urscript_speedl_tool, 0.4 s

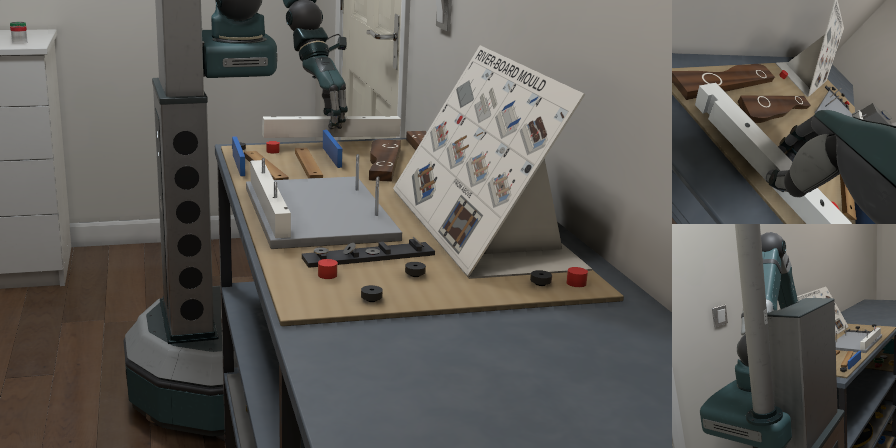R 2 474 1995, 5 100 2, 38 0 -93, 20, tips 15 29 124, 21 65 125, 4 63 125. Base. Camera 1405, 1 34 94, 100 -2 0

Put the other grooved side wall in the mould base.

speedl(in_tool([0.048, 0.069, -0.166, 0.00, 0.00, -0.08]), a=5)
rq_move(243)
set_thumb([0.000, 0.000, 0.000])
set_index([0.000, 0.000, 0.000])
set_middle([0.000, 0.000, 0.000])
set_base([0.000, 0.000, 0.000])
